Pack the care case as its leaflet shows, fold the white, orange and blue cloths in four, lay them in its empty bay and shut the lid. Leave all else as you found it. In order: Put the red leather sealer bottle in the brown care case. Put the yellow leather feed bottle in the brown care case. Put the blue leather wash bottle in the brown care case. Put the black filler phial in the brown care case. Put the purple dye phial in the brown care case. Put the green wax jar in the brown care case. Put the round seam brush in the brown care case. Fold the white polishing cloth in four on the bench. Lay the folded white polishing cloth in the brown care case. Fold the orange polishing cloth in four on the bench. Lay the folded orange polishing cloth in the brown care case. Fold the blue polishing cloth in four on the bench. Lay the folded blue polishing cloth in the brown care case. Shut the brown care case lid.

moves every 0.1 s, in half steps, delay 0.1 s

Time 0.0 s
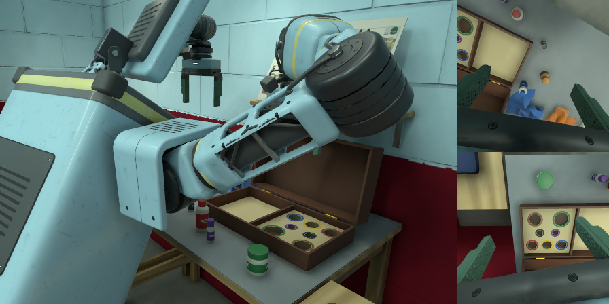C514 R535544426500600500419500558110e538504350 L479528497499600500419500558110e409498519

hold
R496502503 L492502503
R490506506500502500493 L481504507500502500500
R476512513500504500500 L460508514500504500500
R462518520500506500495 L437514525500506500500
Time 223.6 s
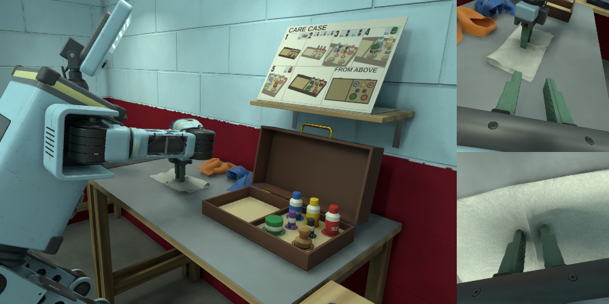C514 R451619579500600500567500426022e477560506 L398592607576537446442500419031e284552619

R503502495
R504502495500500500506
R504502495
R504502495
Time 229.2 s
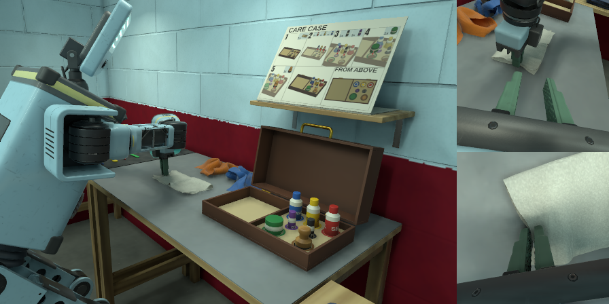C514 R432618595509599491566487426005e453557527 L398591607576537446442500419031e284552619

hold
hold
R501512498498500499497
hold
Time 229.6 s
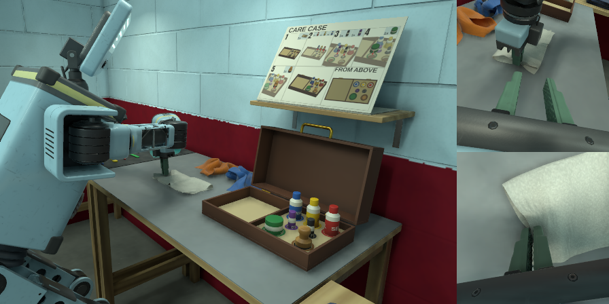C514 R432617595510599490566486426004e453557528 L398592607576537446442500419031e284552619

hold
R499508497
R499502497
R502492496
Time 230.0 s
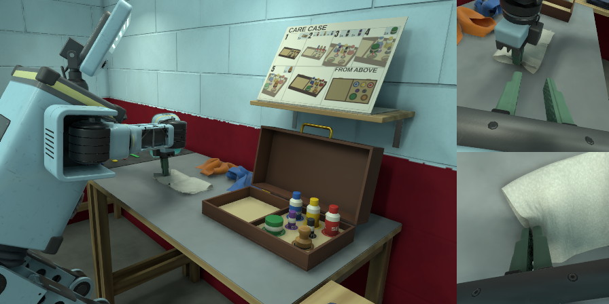C514 R433617594510599489566485427003e453556527 L398592607576537446442500419031e284552619

R502482496
R504472495
R505466494
R506466492
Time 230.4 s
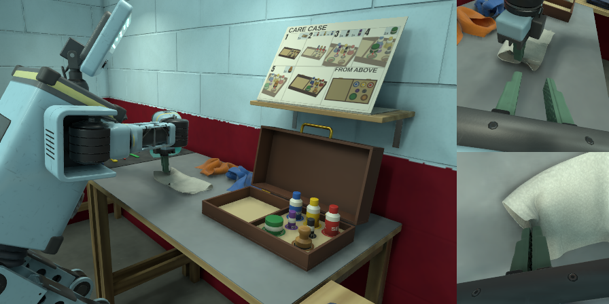C514 R433612594510599490566486427002e455554527 L398592607576537446442500419031e284552619

R506470492
R505478494
R504486495
hold
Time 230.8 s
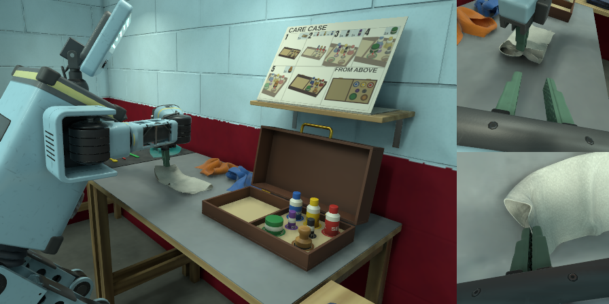C514 R434607592510599490566486426002e457551525 L398591607576537446442500419031e284552619

R500498500
hold
hold
hold
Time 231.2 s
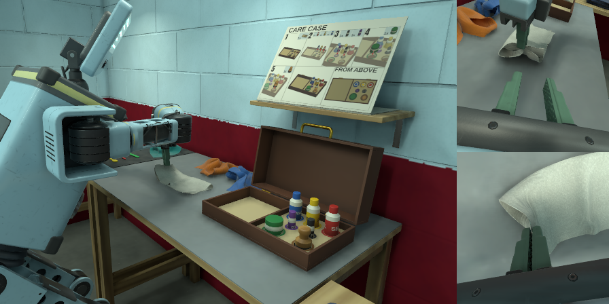C514 R435606592510599490566486426002e457551525 L398592607576537446442500419031e284552619

hold
R504496495501500503500
R509488491505500504500
R515478483508500506500
R520470476509500509500
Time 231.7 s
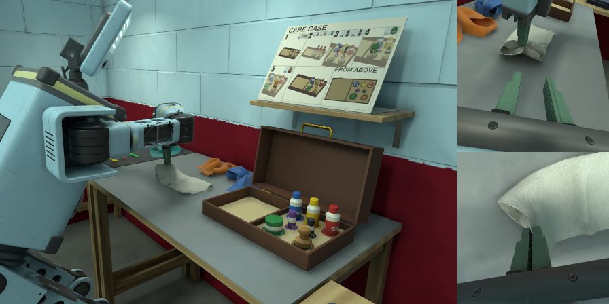C514 R436604590507600493567490426002e462550522 L398592607576537446442500419031e284552619

R525468472510500511500
R527470471512500512500
R528476469513500510500
R530480465513500510500
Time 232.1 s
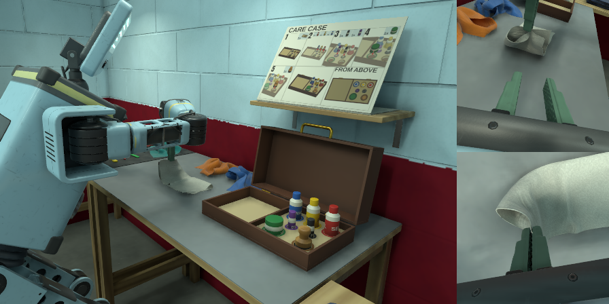C514 R442597584499600502567502426002e473550512 L398592607576537446442500419031e284552619

R531484464512500512500
R533488463512500512500
R533494463513500510500
R532500464513500510500
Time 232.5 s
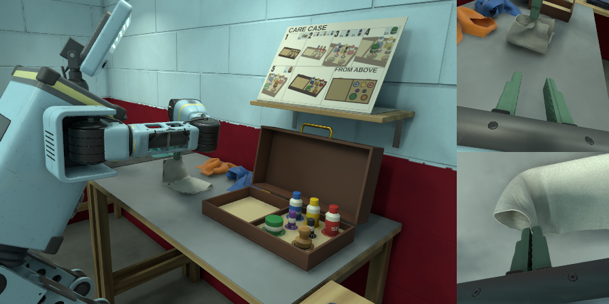C514 R449595576490599511566515426002e483552499 L398592607576537446442500419031e284552619

R532506464511498510500
R532512464511498510500
R532514464511500510500
R532518464510500511500
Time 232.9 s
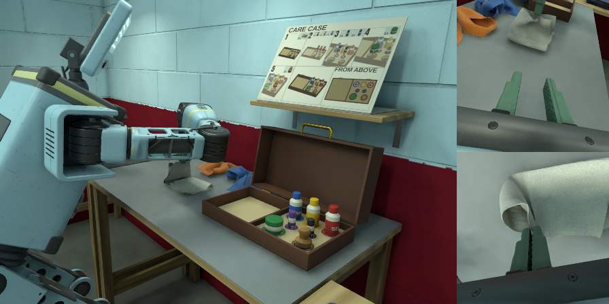C514 R456597568483597519565526428002e490557485 L398592607576537446442500419031e284552619

R532520466510500511500
R530524465511500510500
R529526467513500510500
R528530469513500510500
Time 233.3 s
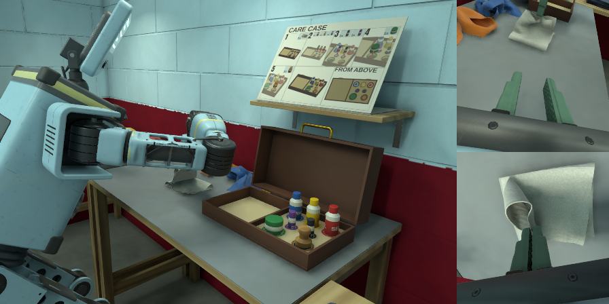C514 R463602561476593527563537431002e493562471 L398592607576537446442500419031e284552619

R525532472511500510500
R523530475511500510500
R518522480507500508500
R512514488505500504500
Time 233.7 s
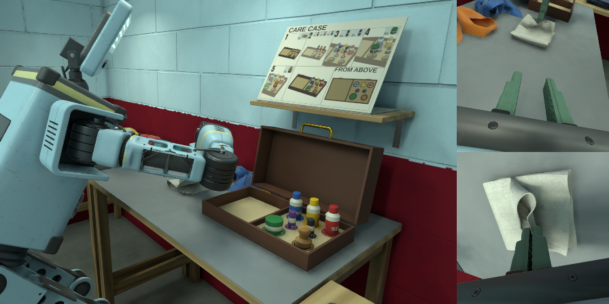C514 R468608556469589534560546434002e494568461 L398592607576537446442500419031e284552619

R504506495
hold
hold
R500500500
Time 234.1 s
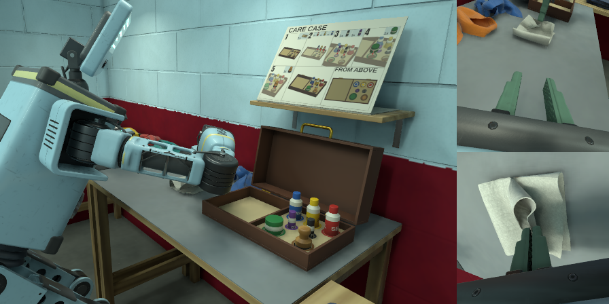C514 R468609555469588535559547435002e494568459 L398592607576537446442500419031e284552619

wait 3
R501502498502500501500
R504504495503500504500
R509506491506500505500
R512508488508500506500
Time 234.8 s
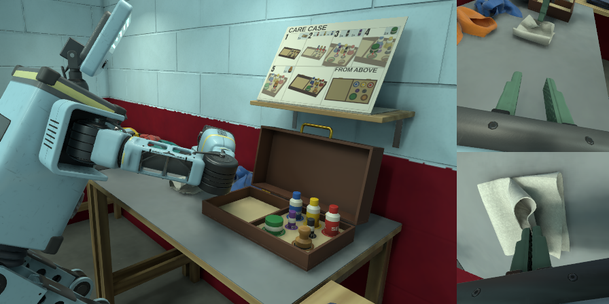C514 R469609554467588536559548435002e493569457 L398592607576537446442500419031e284552619

R513510486509500509500
R511510485509500509500
R510512487509502509500
R510512489511502510500
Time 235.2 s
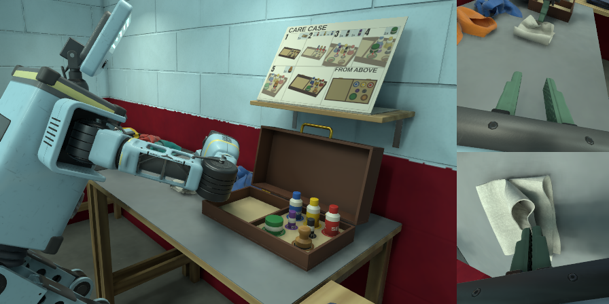C514 R472611551463583541556556439002e493571451 L398592607576537446442500419031e284552619

R509514491510500507500
R508516493510500507500
R506512496506500505500
R501506498505500504500
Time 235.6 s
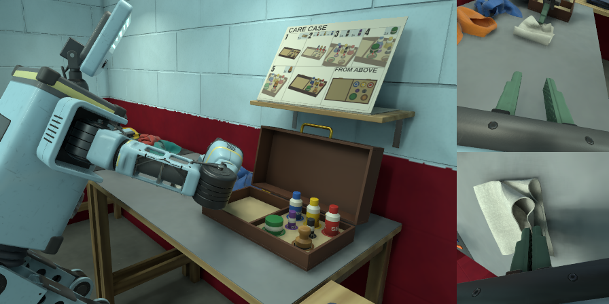C514 R473614550458578547552563442002e492574446 L398592607576537446442500419031e284552619

R500502500e501494498
hold
hold
hold
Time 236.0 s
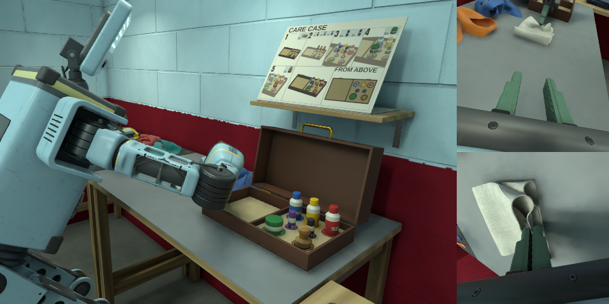C514 R473615550457576548551564443002e492573446 L398591607576537446442500419031e284551619

hold
R498500499500500500514
hold
hold
hold
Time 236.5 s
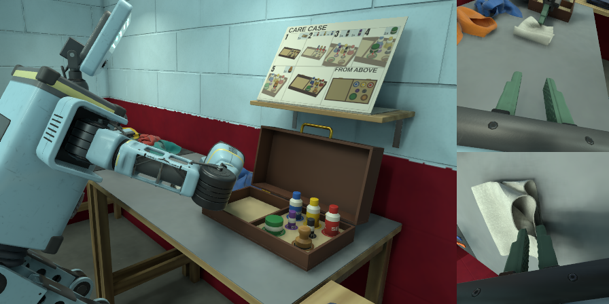C514 R473615549457577548551564443016e492573446 L398592607576537446442500419031e284551619

hold
hold
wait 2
R505494494
R510486487
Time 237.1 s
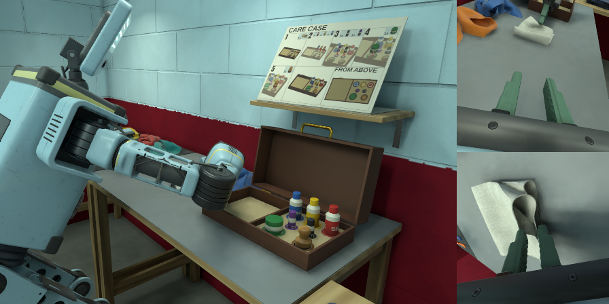C514 R474614549457576548551564443016e492573445 L398592607576537446442500419031e284551619

R518474482
R518464480496500498504
R511462490490500493500
R502468501485500486507
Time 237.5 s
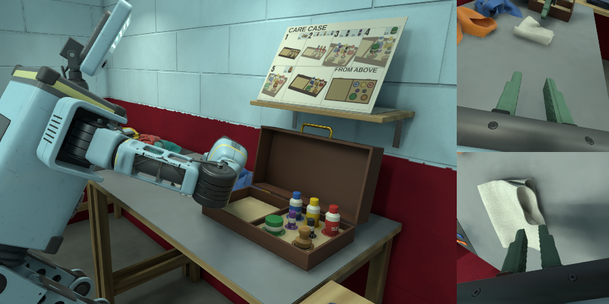C514 R477608546459579546553561441020e493569444 L398591607576537446442500419031e284551619

R491472509482498482500
R488470512482500482504
R487472514481500484500
R486472515479500483504
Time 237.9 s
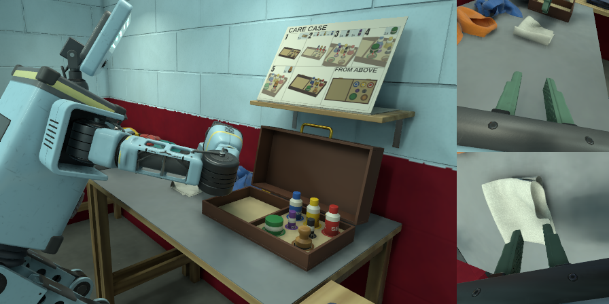C514 R475601548469589534560546434028e495564452 L398592607576537446442500419031e284551619

R483478521479500483500
R479484525481500484506
R474492532482500482500
R469500536482500482505
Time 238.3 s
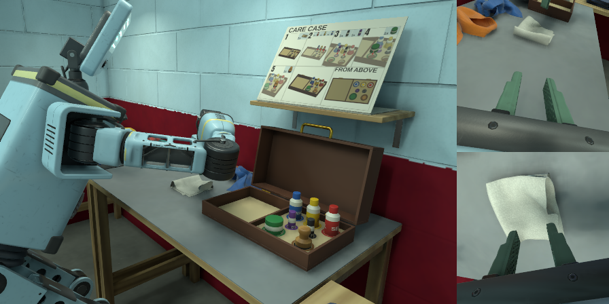C514 R470598553482596521564528429038e494558467 L398592607576537446442500419031e284551619

R466504539481500484500
R465504541481500484505
R466502539482500482500
R469502536482500482500
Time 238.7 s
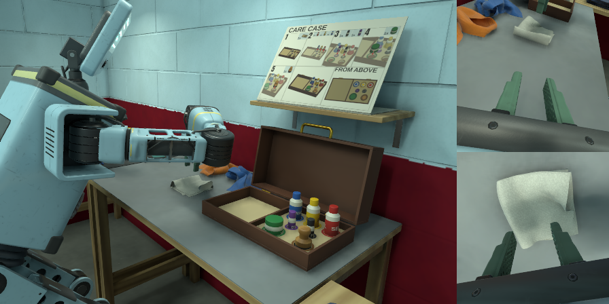C514 R463598562494600507567509426048e490555485 L398592607576537446442500419031e284551619

R478500527487500490500
R485502517492500494500
hold
R497500501498500499503
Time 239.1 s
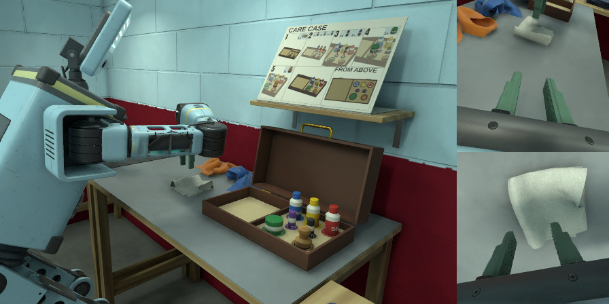C514 R460599566500600500567500426048e486553494 L398592607576537446442500419031e284551619

R500500500
hold
hold
hold
R499504502
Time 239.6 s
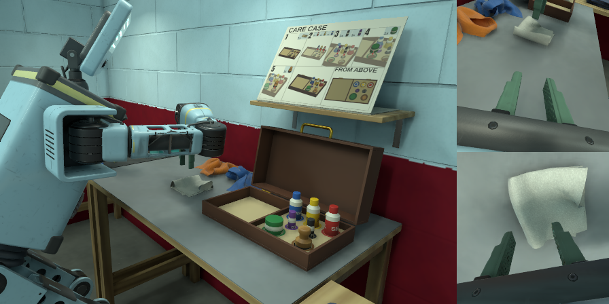C514 R460599566500600500567500426051e486553494 L398592607576537446442500419031e284551619

R496510505499500497497
R491522509497500496500
R487530514495500496496
R488536516494500495500
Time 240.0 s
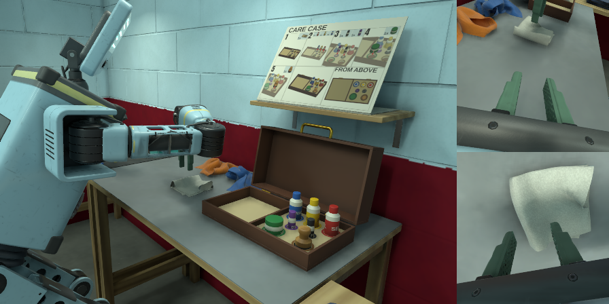C514 R458603568502600498567497426046e484554497 L398592607576537446442500419031e284551619

R489536515494500495500
R491540509
R495542506
R498542504
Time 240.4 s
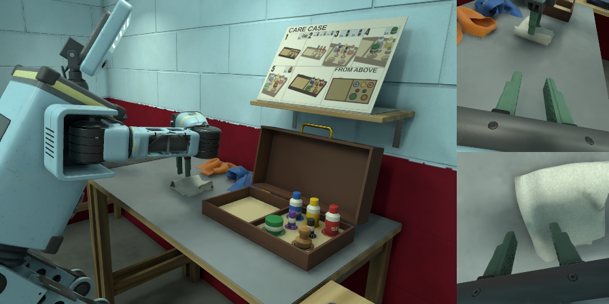C514 R456611570505600495567493426046e482558500 L398592607576537446442500419031e284551619

R499538502
R498528499
R500518500
R500508500
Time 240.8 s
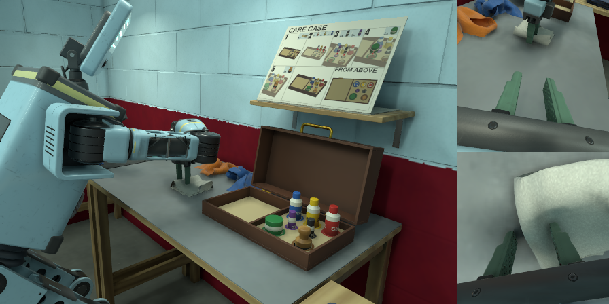C514 R456618570504600495567493426046e481561500 L398592607576537446442500419031e284551619

hold
hold
hold
R503500499500500500495
R504500497500500500491
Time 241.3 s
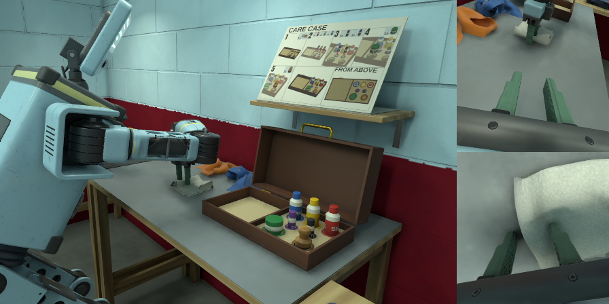C514 R456618570505600495567493426044e481561500 L398592607576537446442500419031e284551619

R504500495500500500492
R504500495500500500492
R504500495
R503500495500500500496
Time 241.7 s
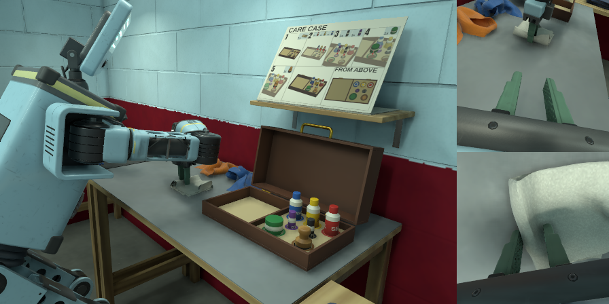C514 R457618569505600495567493426029e482561499 L398592607576537446442500419031e284551619

R503500495
R504498495500500500494
R506498496
R504500495500500500495
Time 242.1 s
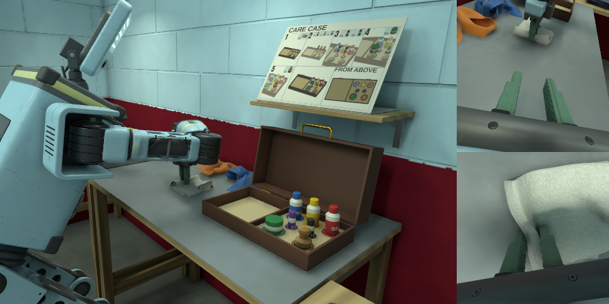C514 R458618568505600495567493426019e483561498 L398592607576537446442500419031e284551619

R504500495
R504500495500500500495
R504498497
R504500495500500500495
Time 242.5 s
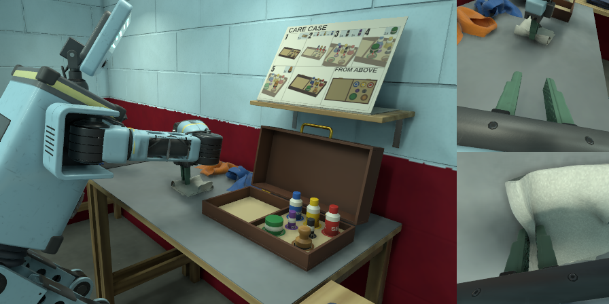C514 R458617567505600495567493426012e483561497 L398592607576537446442500419031e284551619

R504500495
R503500495
hold
R503502499
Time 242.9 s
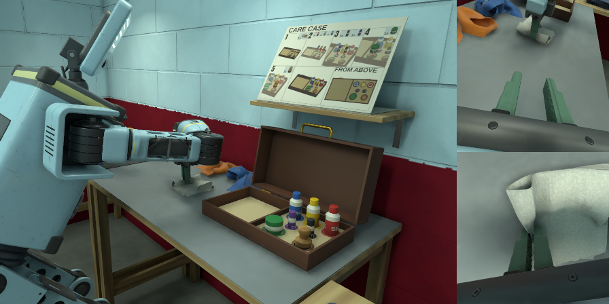C514 R459617566505600495567493426005e484561496 L398592607576537446442500419031e284551619

R502502501500500500497
hold
R500500500
hold
hold
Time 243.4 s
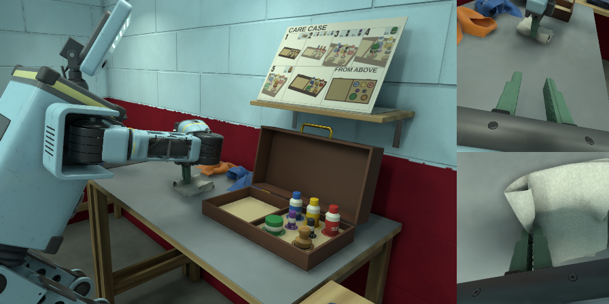C514 R459617566505600495567493426004e484561496 L398592607576537446442500419031e284551619

hold
R501492498e504488497
R504478495502500501500
R508456493505500504500
R510438487508498506500
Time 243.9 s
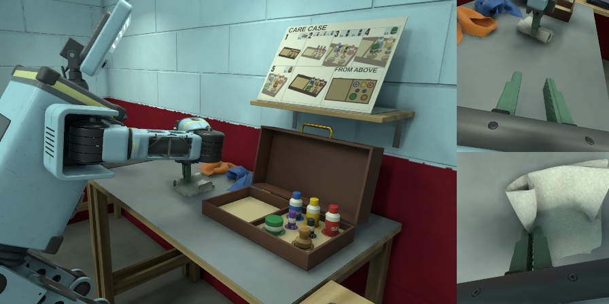C514 R460612565503600497567495426004e485558495 L398592607576537446442500419031e284551619

R513428482506494505500
R516426481505488503500
R519428478503482499500
R523430475502478496500
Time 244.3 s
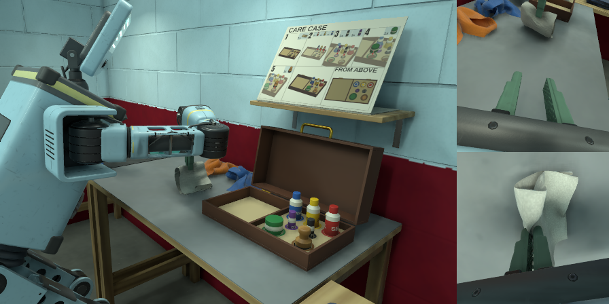C514 R464597561501600501573500432004e489551488 L398591607576537446442500419031e284551619

R524432474502476496500
R523438471502476496500
R525450470503476495500
R527460471503476495500
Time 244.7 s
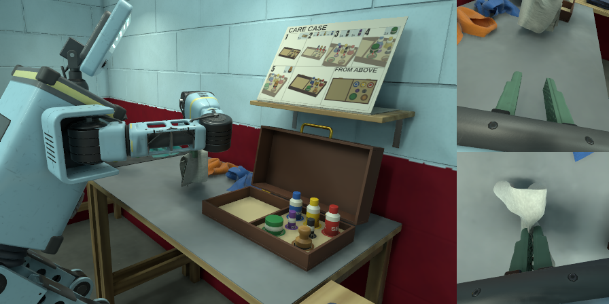C514 R469583555504600504584498446004e491544482 L398592607576537446442500419031e284551619

R530472470502474492500
R531482468502474492500
R530488465502474492500
R530488465502474492500
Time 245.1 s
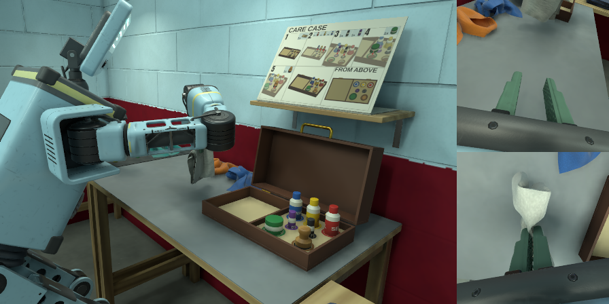C514 R476579548509599506592494462004e494543473 L398592607576537446442500419031e284551619

R532488466502474490500
R532490466502474492500
R530490465502474492500
R532488466502474492500e504490451
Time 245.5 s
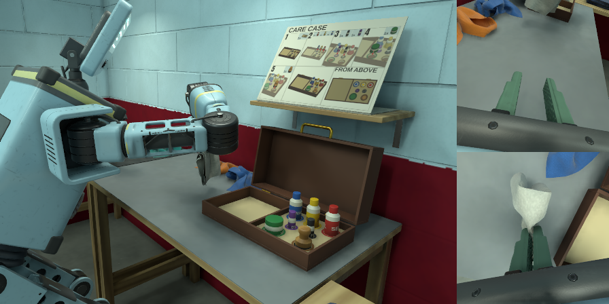C514 R482576541514599510598489481004e495542464 L398592607576537446442500419031e284551619

R531488468502474492500
R529488467502474492500
R530490465502474492500
R532490466502474490500
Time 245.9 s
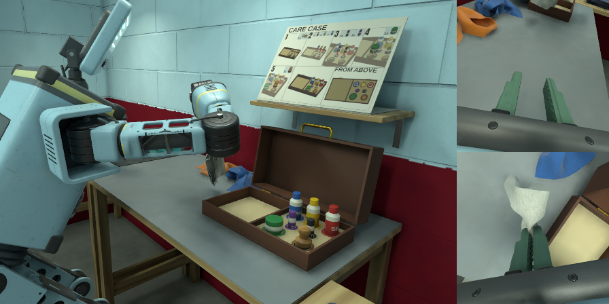C514 R489574534517597515599483500004e496541453 L398592607576537446442500419031e284551619

R534492465501474489500
R537496464501476489500
R539498465500476487500
R540500463500476487500
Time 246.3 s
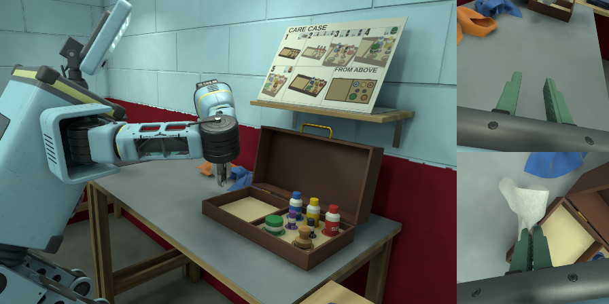C514 R497573526522596519595474518004e495542442 L398592607576537446442500419031e284551619

R540502463500476487500
R540502463500476487500
R541502464501476485500
R541502464500476487500
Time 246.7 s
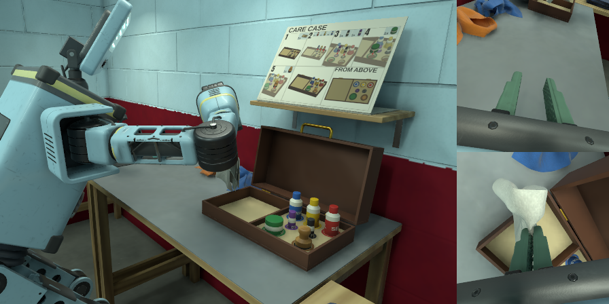C514 R506573519528593524587465535004e493544431 L398592607576537446442500419031e284551619

R542502463500476487500
R541504464500476487500
R541510464501476485500
R539518465501478485500
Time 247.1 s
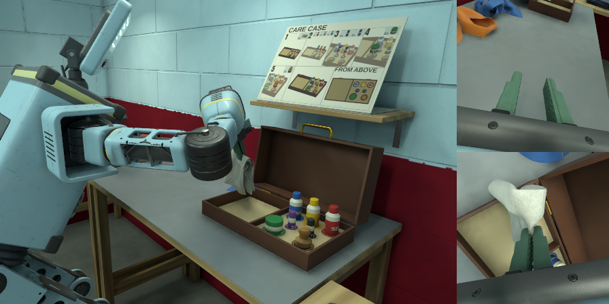C514 R515574511532590529576457549004e489546421 L398592607576537446442500419031e284551619

R538530467500482487500
R536536471499486488500
R528532478500490491500
R516522485501494494500
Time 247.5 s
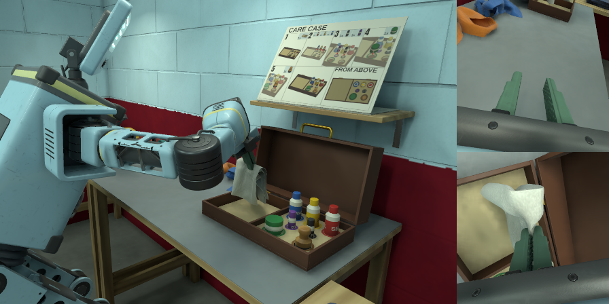C514 R522581505536587533566451557004e485548413 L398592607576537446442500419031e284551619

R507510494
hold
R499500502500498500500
R500500500
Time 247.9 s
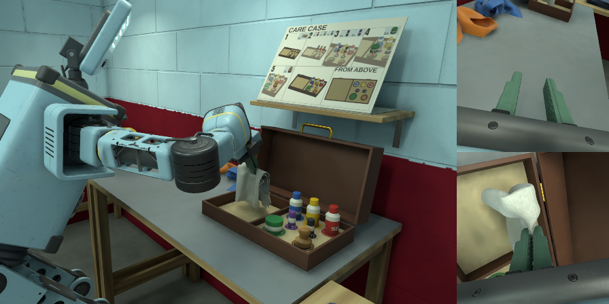C514 R523582504537587534564450558004e484548412 L398592607576537446442500419031e284551619

hold
hold
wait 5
R502502505501500498500
R506506510
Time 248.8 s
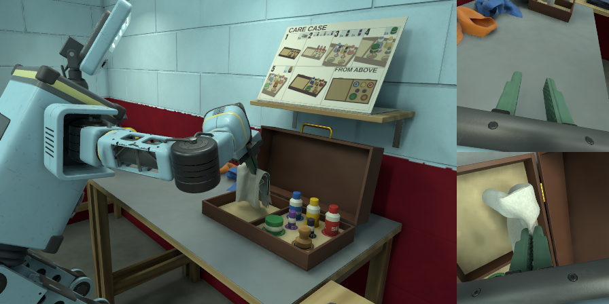C514 R523583504537586534564450558004e484548412 L398592607576537446442500419031e284551619

R512512517502500496500
R517516521505500494500
R511522519505500494500
R503524508505500494500
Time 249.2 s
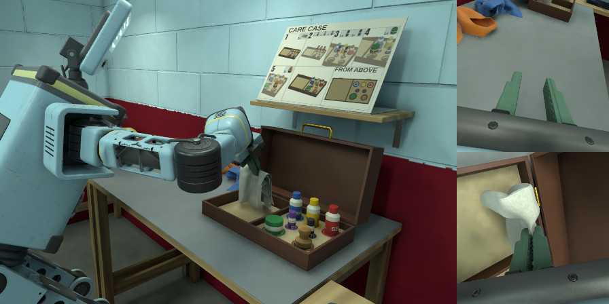C514 R526586508540584536563446556004e485550414 L398592607576537446442500419031e284551619

R491524496508500493500
R482524487508500493500
R477524483506498492500
R476522480505498494500
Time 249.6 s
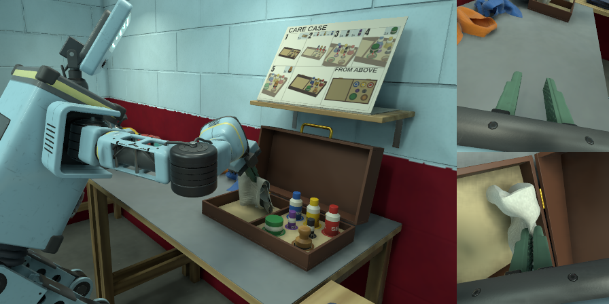C514 R523591506544580540559440554004e482550408 L398591607576537446442500419031e284551619

R476520480505500494500
R476522480505500494500
R478524481504500495500
R480526482504500497500
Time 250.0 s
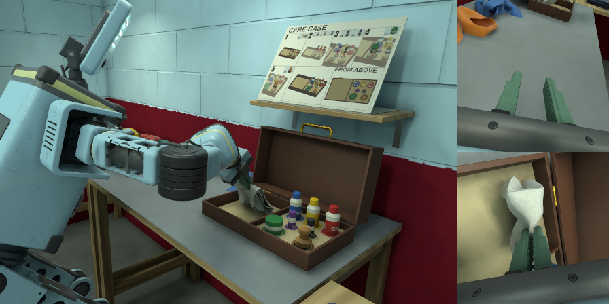C514 R518596502547577544557436551004e477550402 L398592607576537446442500419031e284551619

R482530482504500497500
R484530483
R483532485502500496500
R483532485
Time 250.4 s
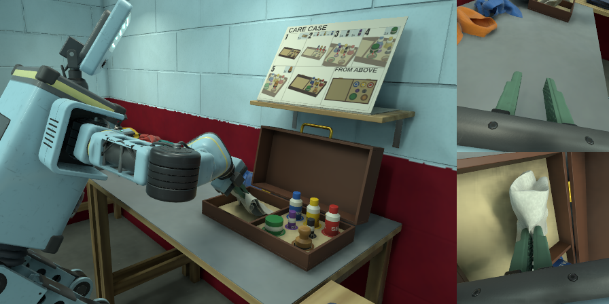C514 R514603498549575545555434550004e474549398 L398592607576537446442500419031e284551619

R485532486
R486530487
R489524490
R494514495
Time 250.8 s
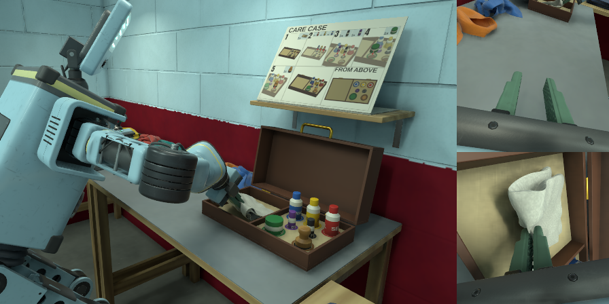C514 R511609495549574545555433550004e472549396 L398592607576537446442500419031e284551619

R497506496
hold
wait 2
R500500500
R498500499499500502500
